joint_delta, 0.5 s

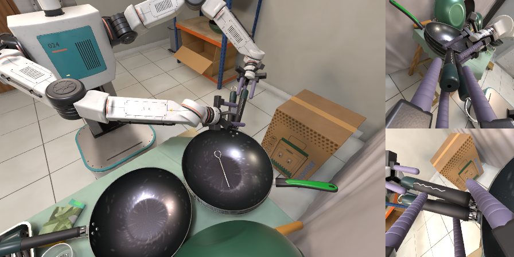R joints 80 -19 86 37 120 37 -67, 681 424 147, 13 86 -49, 99 -11 7, 89. L joints 134 55 -11 72 68 -87 116, 636 522 187, 51 -79 -35, -54 -61 58, 50. Torso joints 470. Camera 1013 -45 668, -55 40 -73, 61 80 -1

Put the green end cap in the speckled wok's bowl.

R501502499504499500504460 L504498497503498504496450
